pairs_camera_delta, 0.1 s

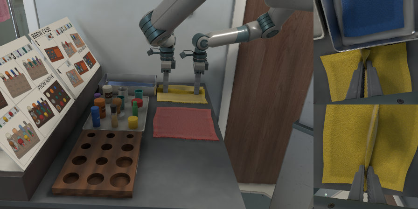R 206 -67 1345, -1 89 46, 8 -45 89, 8. L 46 -75 1355, -2 89 46, 8 -45 89, 7. Base. Camera 571, 1 -89 -46

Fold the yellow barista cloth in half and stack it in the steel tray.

R: position x=+2 y=-26 z=-16 rotation rx=-0.1 ry=+0.0 rz=-0.2 grip=+1 | L: position x=+2 y=-27 z=-18 grip=-5 | base forward=+0 left=+0 turn_left=+0.0
